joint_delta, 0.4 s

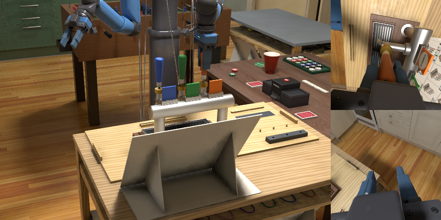R joints 44 -12 139 7 -78 -7, 392 -478 343, 63 -44 -64, -58 -82 0, 42. L joints -19 48 61 0 -110 120, 653 20 316, 0 0 -100, 98 19 0, 29. Torso joints 840. Base. Camera 2181 -390 838, -90 16 -41, 17 99 1

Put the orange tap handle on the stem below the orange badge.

R499501499499500500500 L499501498499502117471 B500500500
